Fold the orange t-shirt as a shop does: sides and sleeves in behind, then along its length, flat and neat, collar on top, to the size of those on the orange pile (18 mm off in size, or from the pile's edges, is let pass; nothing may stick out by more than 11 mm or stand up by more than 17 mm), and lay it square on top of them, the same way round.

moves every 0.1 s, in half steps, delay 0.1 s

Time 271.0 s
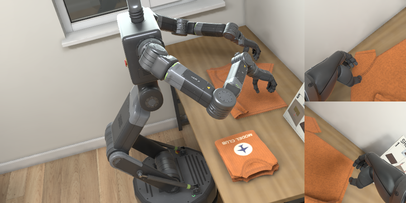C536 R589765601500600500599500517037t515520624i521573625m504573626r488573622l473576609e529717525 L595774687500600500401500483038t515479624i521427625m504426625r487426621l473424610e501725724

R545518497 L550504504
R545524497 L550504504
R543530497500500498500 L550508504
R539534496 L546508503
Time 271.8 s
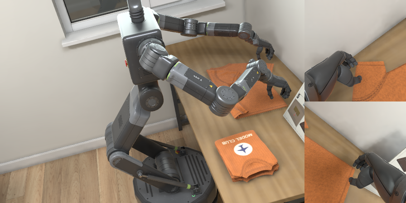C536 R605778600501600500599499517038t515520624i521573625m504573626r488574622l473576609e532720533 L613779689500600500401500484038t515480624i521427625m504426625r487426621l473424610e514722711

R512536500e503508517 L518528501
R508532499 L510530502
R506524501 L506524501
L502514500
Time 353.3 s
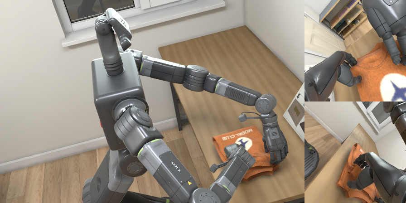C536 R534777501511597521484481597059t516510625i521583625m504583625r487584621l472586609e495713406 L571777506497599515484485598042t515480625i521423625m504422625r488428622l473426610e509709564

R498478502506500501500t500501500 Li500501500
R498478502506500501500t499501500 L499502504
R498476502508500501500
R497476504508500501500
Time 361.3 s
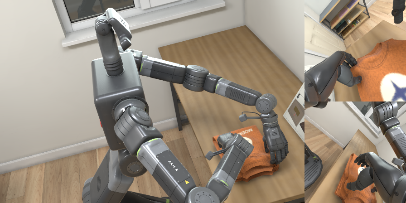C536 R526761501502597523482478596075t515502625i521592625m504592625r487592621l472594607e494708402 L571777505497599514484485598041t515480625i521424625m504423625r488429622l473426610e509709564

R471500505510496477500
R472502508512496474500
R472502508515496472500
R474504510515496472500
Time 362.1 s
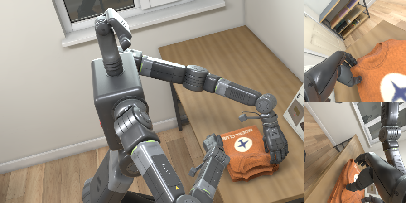C536 R518762504533585540467471590078t515500625i521593625m504593625r487594621l472595607e483706396 L571777505497599514484485598041t515480625i521424625m504423625r488429622l473426610e509709564

R486522510516494476500
R488526510514494476500
R492526511514494478500
R492524509513494482500
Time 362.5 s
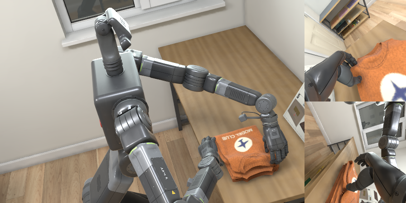C536 R516766506545574551458467585078t515500625i521593625m504593625r487594621l472595607e478711395 L571777505497599514484485598041t515480625i521424625m504423625r488429622l473426610e509709564

R495522507511496484500e460542510
R497520506508496487500e468534509
R499516506508498489500e474530510
Re481518507
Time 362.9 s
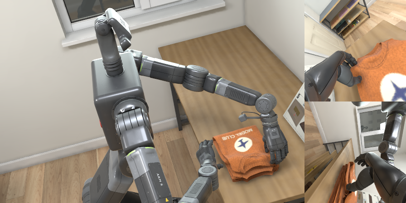C536 R515771507550564558452465581078t515500625i521593625m504593625r487594621l472595607e470720397 L571777505497599514484485598041t515480625i521424625m504423625r488429622l473426610e509709564

R497502504
hold
Lm500501500
hold
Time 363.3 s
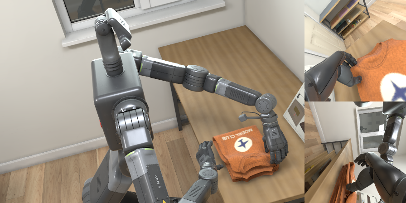C536 R515772508552562559451464580078t515500625i521593625m504593625r487594621l472595607e467722398 L571777505497599515484485598042t515480625i521423625m504423625r488429622l473426610e509709564

hold
hold
R502498502
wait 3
R499500504500500498500
R499502506501500496500
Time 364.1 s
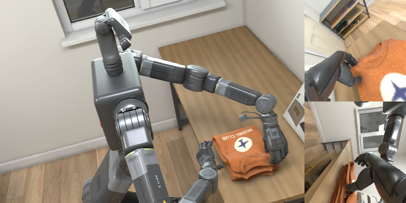C536 R515772508552562559451464580078t515500625i521593625m504593625r487594621l472595607e468722398 L571777505497599515484485598041t515480625i521423625m504423625r488429622l473426610e509709564

R499506508501500494500
R500506510499500494500
R502508512499500494500
R504506513501500494500
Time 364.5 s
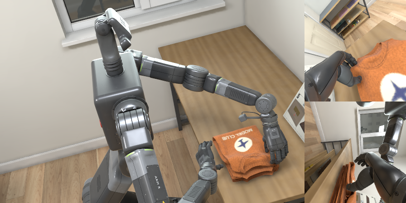C536 R515773509554560560450466579078t515500625i521593625m504593625r487594621l472595607e467724399 L571777505497599515484485598041t515480625i521423625m504423625r488429622l473426610e509709564

R502506511501500494500
R505504509501500494500
R507504509501500494500
R509504509
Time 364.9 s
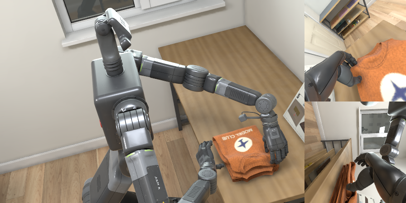C536 R516774511556557560448467579078t515500625i521593625m504593625r487594621l472595607e466727401 L571777505497599515484485598041t515480625i521423625m504423625r488429622l473426610e509709564

R509504508
R511500508
R511500508
R511500506
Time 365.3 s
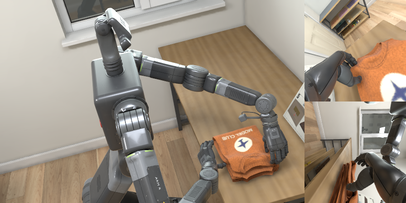C536 R518775512557556560448468579078t515500625i521593625m504593625r487594621l472595607e467729403 L571777505497599515484485598041t515480625i521423625m504423625r488429622l473426610e509709564

R512500504
R512498504
R498498502 L500498502500500500500t500499500
hold
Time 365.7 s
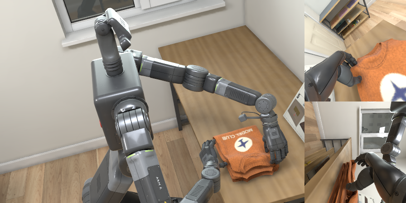C536 R519775513557556560448468579077t516501625i521593625m504593625r487594621l472595607e468729404 L571777506497599515484485598041t515480625i521424625m504424625r488429622l473426610e509709564

R496500501 Lr500501500l500501500
Li500501500
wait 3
R500496500
R502496498
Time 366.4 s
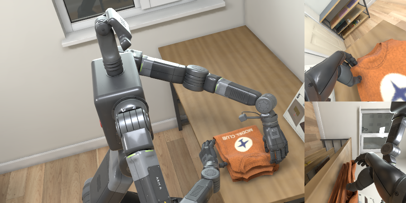C536 R519775513557556560448468579078t515500625i521593625m504593625r487594621l472595607e467730404 L571777506497599515484485598040t515479625i521424625m504424625r488429622l473427610e509709564

R505496497
R506496499
R508496501
R512498502
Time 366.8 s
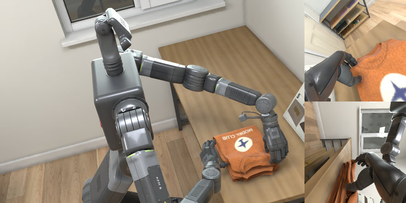C536 R520775512557556560448468579078t515500625i521593625m504593625r487594621l472595607e468729403 L571777506497599515484485598040t515479625i521424625m504424625r488429622l473427610e509709564

R512498502
R512498504
R512498504
R512498504
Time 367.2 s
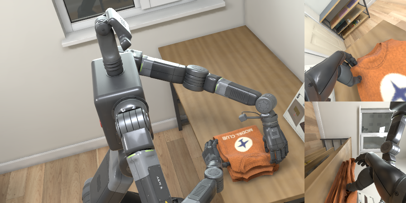C536 R522774512557556560448468579078t515500625i521593625m504593625r487594621l472595607e469730404 L571777506497599515484485598040t515479625i521424625m504424625r488429622l473427610e509709564

R512498504
R512498504
R512498504
R512498504
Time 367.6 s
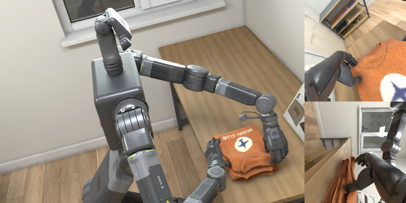C536 R525774513557556560448468579078t515500625i521593625m504593625r487594621l472595607e470730405 L571777506497599515484485598040t515479625i521424625m504424625r488429622l473427610e509709564

R509500506
R507500505
R506498503
R506498503
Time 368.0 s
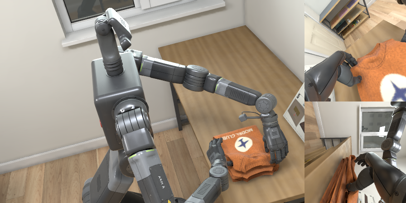C536 R527775513557556560448468579078t515500625i521593625m504593625r487594621l472595607e471731406 L571777506497599515484485598040t515479625i521424625m504424625r488429622l473427610e509709564

hold
R500498502
hold
hold
R500498500
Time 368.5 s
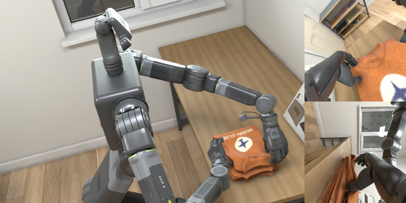C536 R528775513557556560448468579078t515500625i521593625m504593625r487594621l472595607e472731406 L571777506497599515484485598040t515479625i521424625m504424625r488429622l473427610e509709564

R501498496
R501498492500500498500
R502498490
R502498490
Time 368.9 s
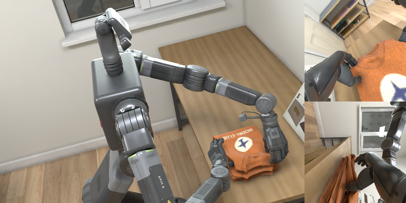C536 R528774512557555560448468579078t515500625i521593625m504593625r487594621l472595607e471731406 L571777506497599515484485598040t515479625i521424625m504424625r488429622l473427610e509709564

R502498488
R502498486
R503498484
R503500484e497492491
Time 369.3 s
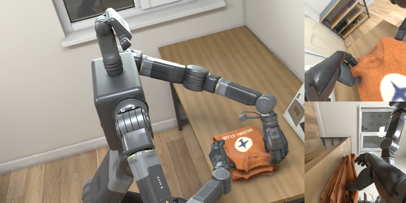C536 R529774509557555560448468579078t515500625i521593625m504593625r487594621l472595607e470730405 L571777506497599515484485598040t515479625i521424625m504424625r488429622l473427610e509709564

R503500484e497492491
R502498486e495492493
R500498488
R498498488
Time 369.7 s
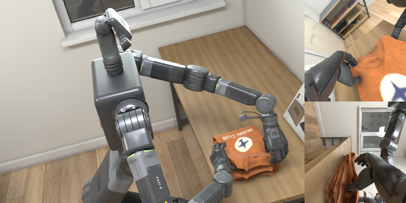C536 R529774506557555560448468579078t515500625i521593625m504593625r487594621l472595607e469729403 L571777506497599515484485598040t515479625i521424625m504424625r488429622l473427610e509709564

R498500489
R499498492
R499498494
hold
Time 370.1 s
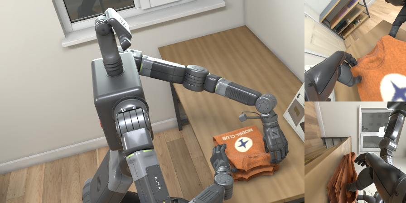C536 R529774504557555560448468579078t515500625i521593625m504593625r487594621l472595607e468728403 L571777506497599515484485598040t515479625i521425625m504424625r488429622l473427610e509709564

hold
hold
R496498499
R492498497
R487498494e482502497
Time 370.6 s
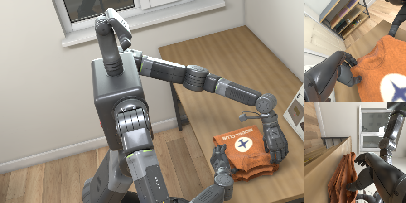C536 R529774503557555560448468579078t515500625i521593625m504593625r487594621l472595607e467728402 L571777506497599515484485598040t515479625i521425625m504424625r488429622l473427610e509709564

R483498493500500502500e476502498
R479498491e477498494
R478498488
R476498486
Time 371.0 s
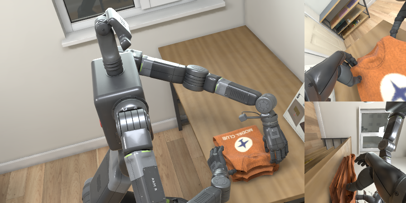C536 R525774501557556560448468579078t515500625i521593625m504593625r487594621l472595607e464728401 L571777506497599515484485598040t515479625i521425625m504424625r488429622l473427610e509709564

R474498488
R474498488e469494493
R472498487e464498496
R472496487e464496496
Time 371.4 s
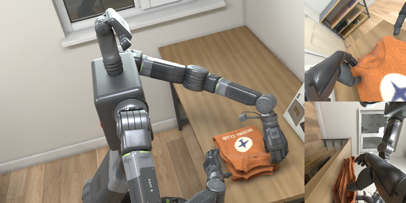C536 R520774498557556560448468579078t515500625i521593625m504593625r487594621l472595607e459726399 L571777506497599515484485598040t515479625i521425625m504424625r488429622l473427610e509709564

R471494489e468492495
R475492492e470492495
R477492492e472492496
R479492493e474494498
